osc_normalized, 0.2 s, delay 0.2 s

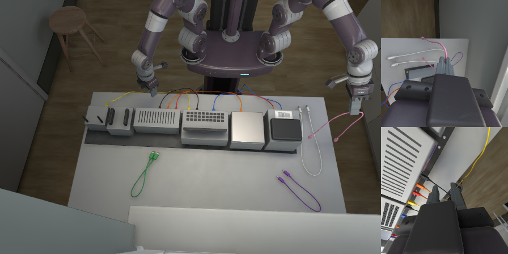R 283 -373 117, 1 0 -100, -72 -70 0, 30. L 453 414 298, 46 26 -85, 88 -18 43, 3. Base. Camera 914 -140 1139, -41 -4 -91, -5 100 -2

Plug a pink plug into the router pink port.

[0.000, 0.000, 0.000, 0.000, 0.000, 0.000, 0.35, 0.008, -0.003, 0.140, 0.049, -0.062, -0.012, 0.99, 0.000, 0.000, 0.000]
